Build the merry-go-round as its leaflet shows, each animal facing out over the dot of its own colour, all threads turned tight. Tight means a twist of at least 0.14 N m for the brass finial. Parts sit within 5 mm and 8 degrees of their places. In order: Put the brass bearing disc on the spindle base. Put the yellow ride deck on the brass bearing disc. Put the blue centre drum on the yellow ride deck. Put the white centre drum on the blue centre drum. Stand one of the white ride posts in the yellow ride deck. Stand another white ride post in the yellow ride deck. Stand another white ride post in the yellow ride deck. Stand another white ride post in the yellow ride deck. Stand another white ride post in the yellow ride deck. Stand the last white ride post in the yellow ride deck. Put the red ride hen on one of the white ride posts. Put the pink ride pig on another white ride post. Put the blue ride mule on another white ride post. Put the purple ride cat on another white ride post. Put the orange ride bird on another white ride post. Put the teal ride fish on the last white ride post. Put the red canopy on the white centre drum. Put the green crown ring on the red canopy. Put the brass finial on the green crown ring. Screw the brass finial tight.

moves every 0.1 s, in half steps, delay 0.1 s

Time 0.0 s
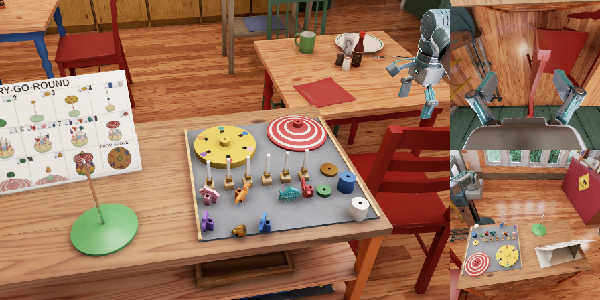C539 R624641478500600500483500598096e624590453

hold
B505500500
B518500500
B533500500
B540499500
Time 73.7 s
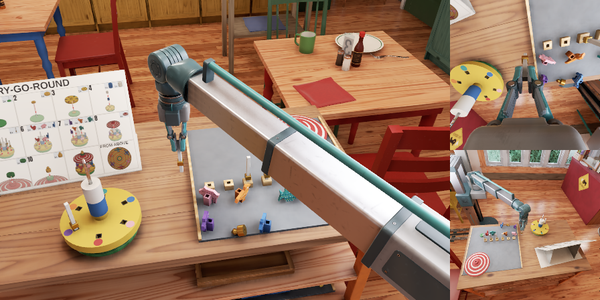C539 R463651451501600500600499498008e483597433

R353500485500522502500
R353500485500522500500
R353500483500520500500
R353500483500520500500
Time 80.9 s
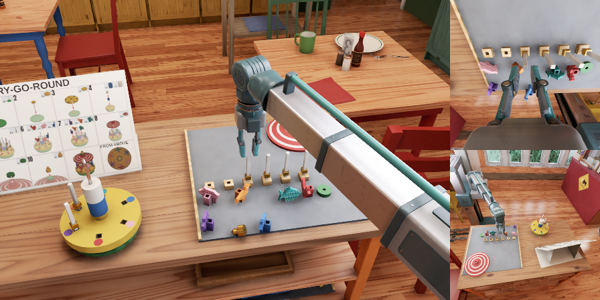C539 R512660456500600500599500516021e525606435

hold
hold
R498512500
R500524498
R500538498
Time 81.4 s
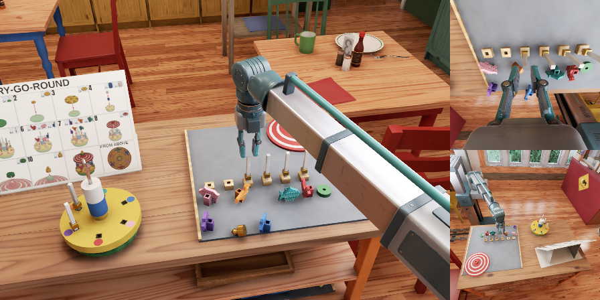C539 R512661456500600500599500516021e525606435

R500544500
R500540500
R500530500
R500516500
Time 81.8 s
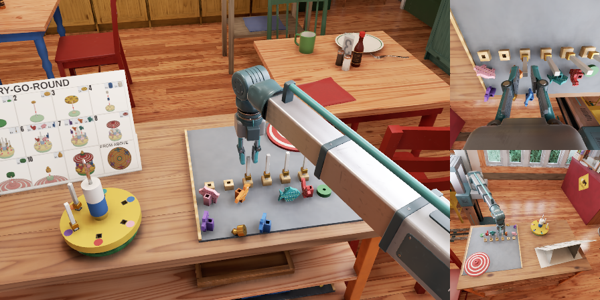C539 R512667456500600500599500515021e525612435

hold
hold
R500502500500500500479
hold
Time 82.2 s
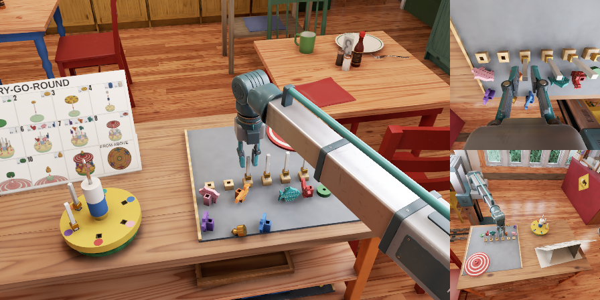C539 R512669456500600500599500515021e525614435

R500500500
hold
hold
hold
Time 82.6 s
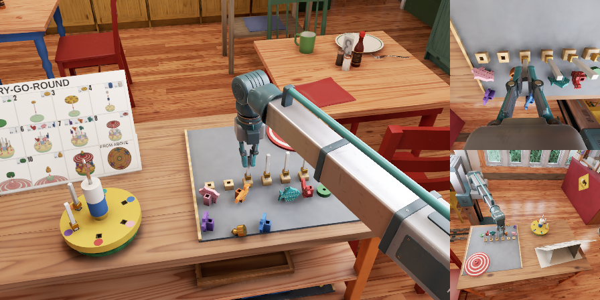C539 R512669456500600500599500515008e525614435

hold
hold
R500480500
R498456498
R490424493
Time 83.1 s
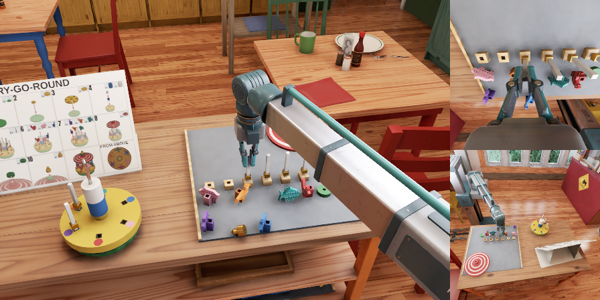C539 R512669456500600500599500515008e525613435

R477406486
R446412468
R415432450
R392462436
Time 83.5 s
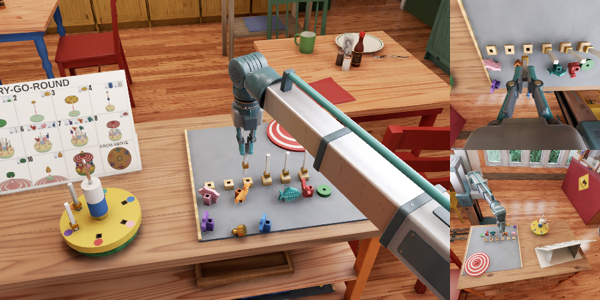C539 R509655454500600500599500516008e522602433

R381484427
R377496425
R375500425
R375500425
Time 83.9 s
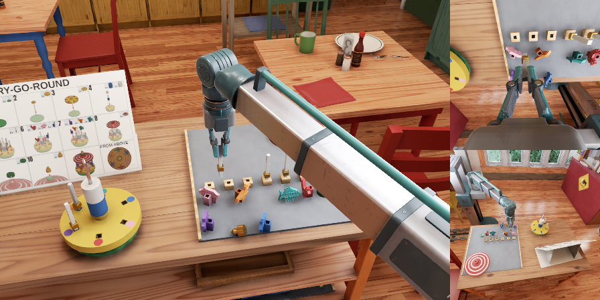C539 R490651443501600500599499515008e505598424

R375502425
R375502425500498502500
R375502425
R375500425
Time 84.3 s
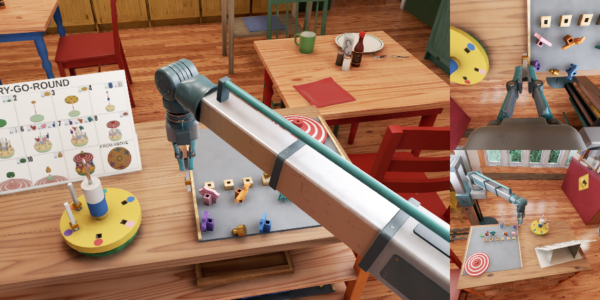C539 R470651431500600500599499516008e487598414

R377500425
R377500425
R377500425
R375500425
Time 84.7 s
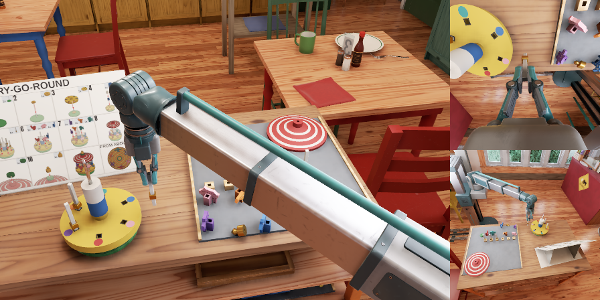C539 R449651419500600500599500516008e469598404

R379500427
R390500434
R410502445
R437512461
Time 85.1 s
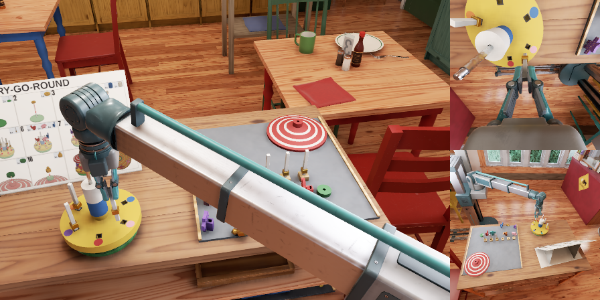C539 R429651407500600500599500516008e450597394

R462520477
R483520491
hold
hold
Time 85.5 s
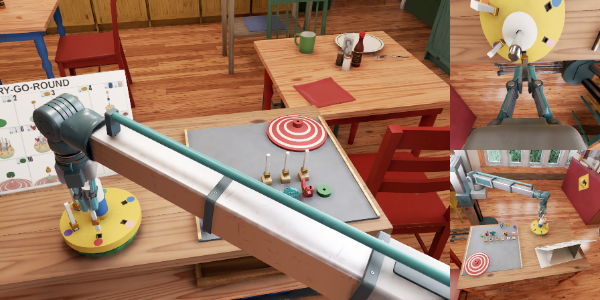C539 R421653403500600500599500516008e443599390

hold
hold
R500504498
R500508498
R500512496
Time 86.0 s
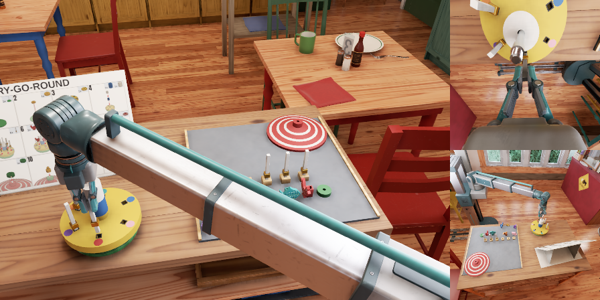C539 R421654402500600500599500516008e442600390

R500514496
R498514496
R498514498
R498514498
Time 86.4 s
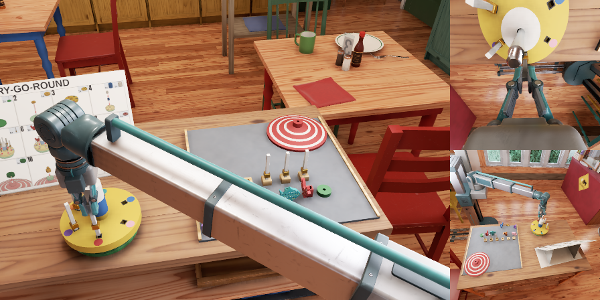C539 R421656402500600500599500516008e443602389

R500514500
R500514500
R500516500
R500516500
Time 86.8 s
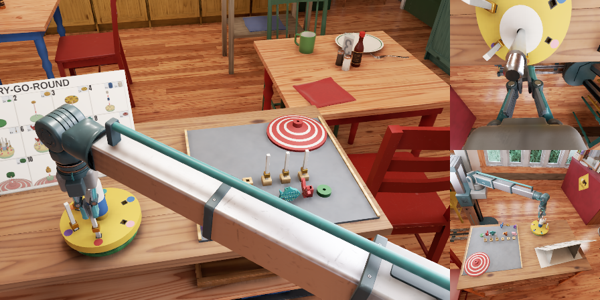C539 R421658402500600500599500516008e442604389

R500516500
R500514500
R500512500
hold
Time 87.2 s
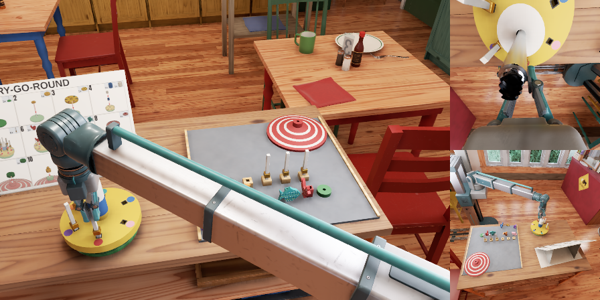C539 R421661402500600500599500516008e442606389

hold
hold
R500500500500500500513
hold
hold
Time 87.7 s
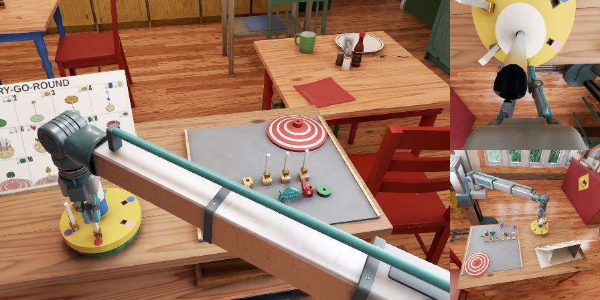C539 R421662402500600500599500516008e442607389

hold
hold
hold
R500496500
R500478500
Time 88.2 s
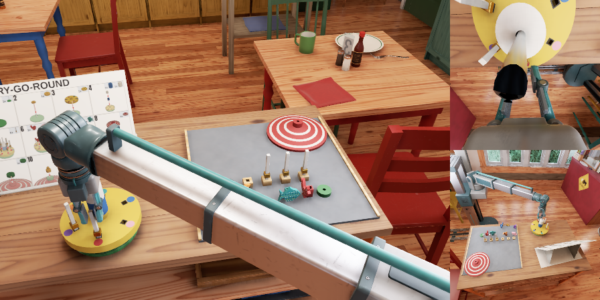C539 R421662402500600500599500516021e442607389

R504454500500498500500
R512422505500494500500
R527406514500488500500
R560418534500474500500
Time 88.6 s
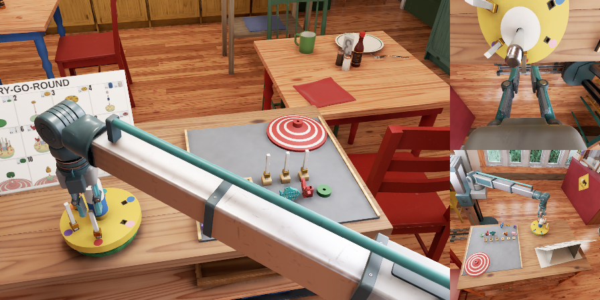C539 R422654402500600500598500518021e443602389

R593448551500462500500
R616480565500452498500
R625502569500446498500
R627512571500444498500
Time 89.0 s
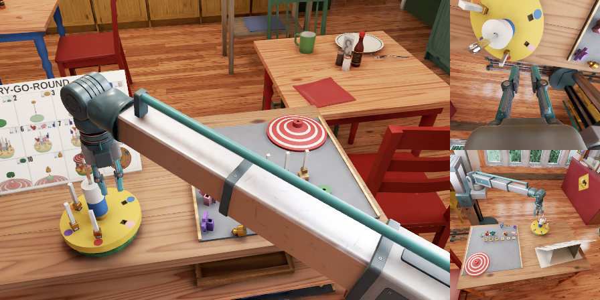C539 R436645410500600500592500538021e454592395

R629518572500444500500
R629518570500446500500
R627518569500446500500
R627518569500446498500
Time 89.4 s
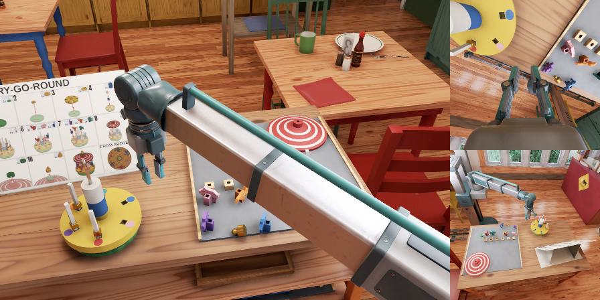C539 R457648421500600500576500565021e474595404

R627518571500444498500
R629518572500444498500
R629518572500444500500
R629518572500444500500
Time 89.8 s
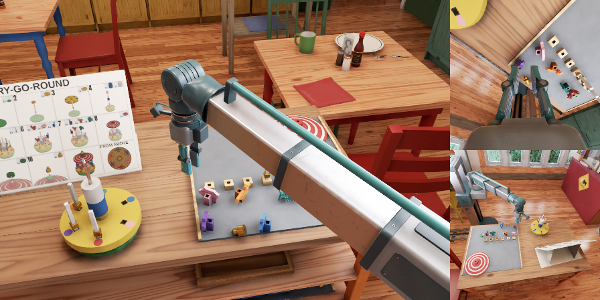C539 R478651433500600500552500585021e493597414

R627518571500446500500
R627518569502446498500
R627516569502446498500
R627516569502444498500
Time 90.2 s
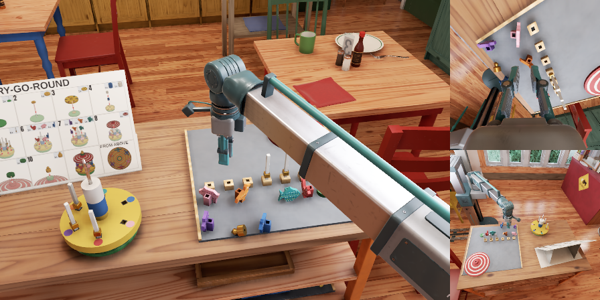C539 R499654444500600500524500597021e512600423

R623516569500446500500
R612516562500452500500
R593518551500460500500
R564522535500472498500
